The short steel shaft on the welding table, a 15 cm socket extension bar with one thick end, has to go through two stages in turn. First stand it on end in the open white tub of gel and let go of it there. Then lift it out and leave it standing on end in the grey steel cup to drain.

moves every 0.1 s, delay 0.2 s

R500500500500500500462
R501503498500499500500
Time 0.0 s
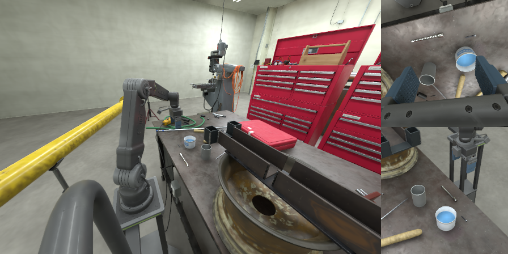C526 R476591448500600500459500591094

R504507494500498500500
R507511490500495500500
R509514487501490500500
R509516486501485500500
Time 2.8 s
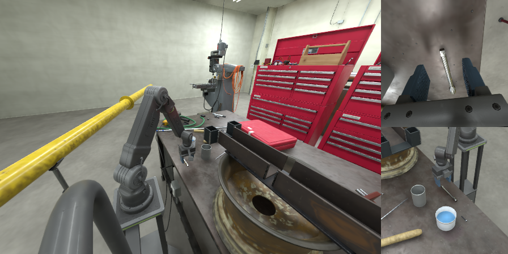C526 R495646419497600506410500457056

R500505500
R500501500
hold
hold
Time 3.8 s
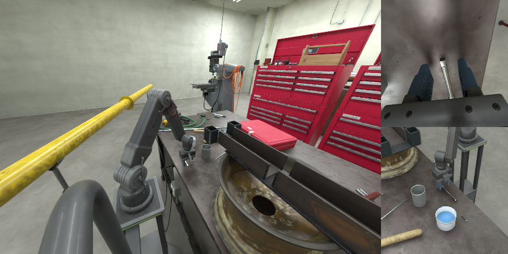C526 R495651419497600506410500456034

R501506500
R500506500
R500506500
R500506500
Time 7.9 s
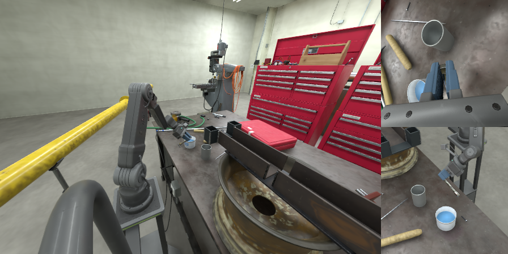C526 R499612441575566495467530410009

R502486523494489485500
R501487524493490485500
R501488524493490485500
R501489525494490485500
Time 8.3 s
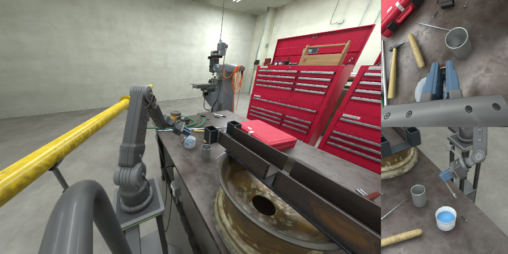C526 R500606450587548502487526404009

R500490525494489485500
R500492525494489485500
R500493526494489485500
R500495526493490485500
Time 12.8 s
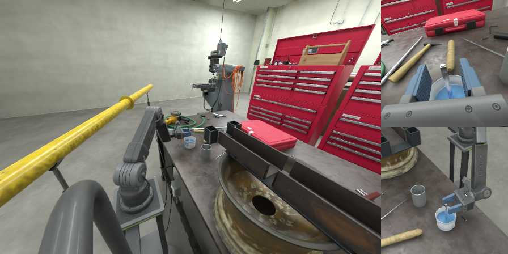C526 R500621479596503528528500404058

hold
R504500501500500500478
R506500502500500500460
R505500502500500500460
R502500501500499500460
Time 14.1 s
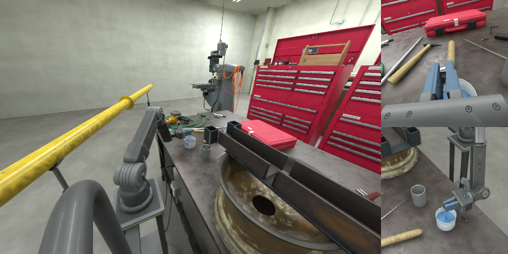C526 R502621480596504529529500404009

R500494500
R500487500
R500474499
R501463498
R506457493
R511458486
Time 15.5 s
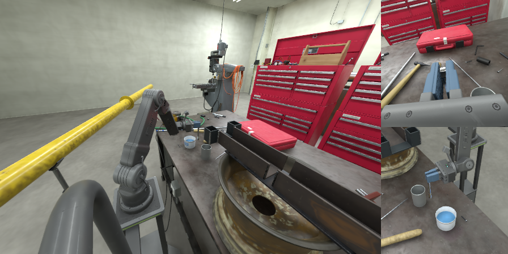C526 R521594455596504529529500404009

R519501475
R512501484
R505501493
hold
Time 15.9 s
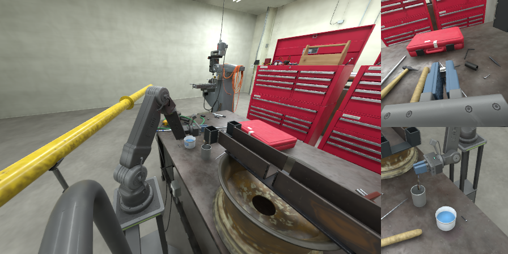C526 R531594442596504529529500404009

hold
R500506501
R500515501
R500528501
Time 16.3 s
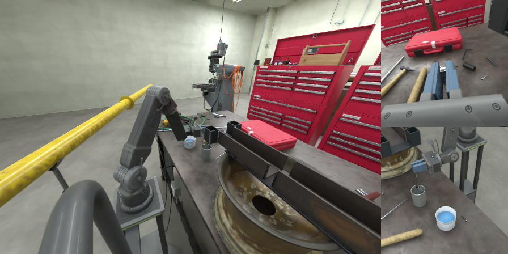C526 R531595441596504529529500404009

R499539501
R499545500
R499543500
R500532500
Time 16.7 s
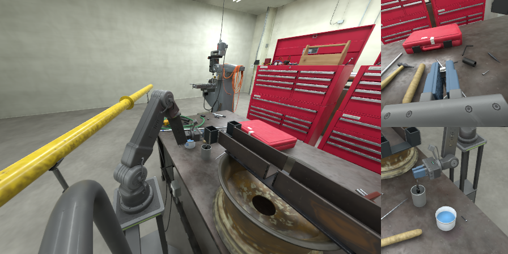C526 R531608441596503528529500404009

R500521500
R500512500
R500507500500500500540
R500504501500500500540
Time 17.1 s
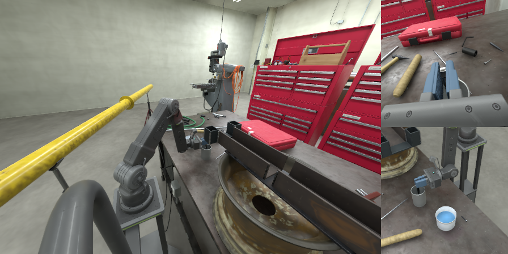C526 R531620441596503529529500404009

R500502500500500500540
R500500500500500500540
R500500500500500500540
R500500500500500500540
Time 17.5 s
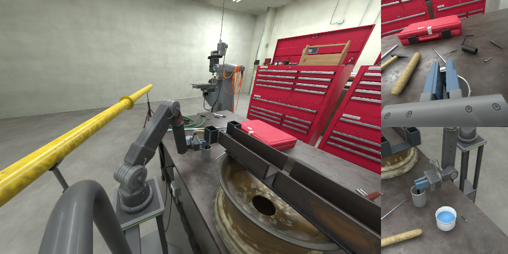C526 R531621441596503529529500404013

hold
hold
hold
hold
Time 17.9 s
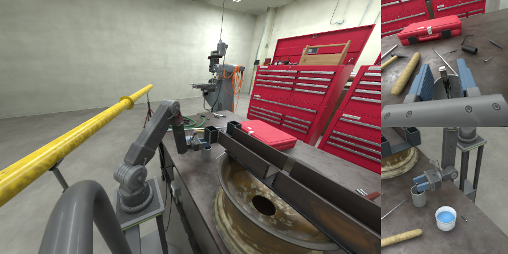C526 R531621441596503529529500404050

hold
hold
R497494499500500500537
R493487498
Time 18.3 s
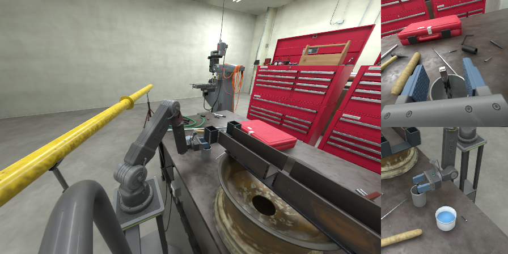C526 R531621441596503529529500404057

R486476496
R480467494
R475462493
R474464492
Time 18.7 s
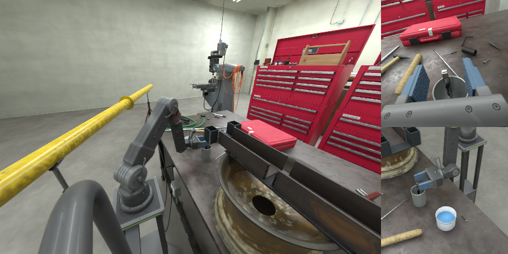C526 R527614440596503529529500404064

R480473494
R487483496
R494492498
hold
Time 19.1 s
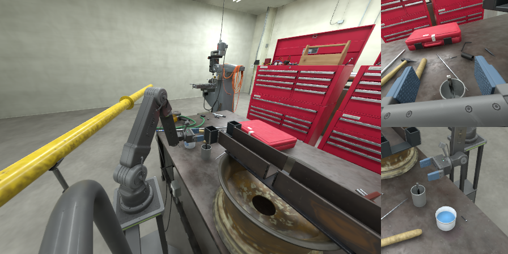C526 R518601437596504529529500404094

hold
hold
hold
hold
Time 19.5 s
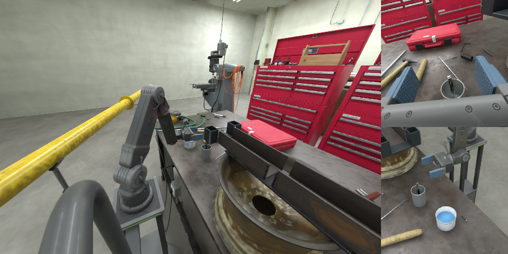C526 R517600437596503529529500404094

hold
hold
hold
hold
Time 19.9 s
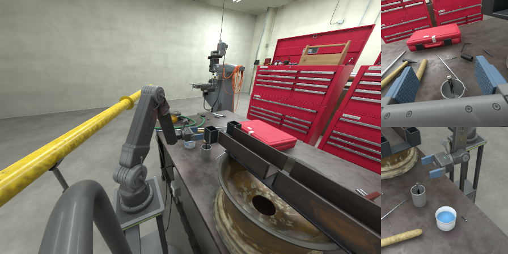C526 R517600437596503529529500404094

hold
hold
hold
hold
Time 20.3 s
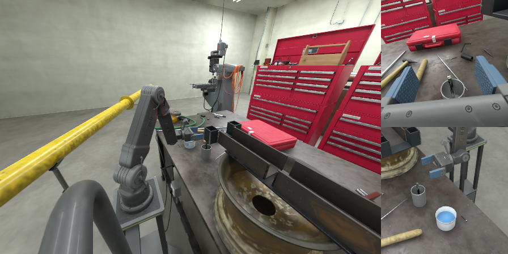C526 R517600437596503529529500404094

done
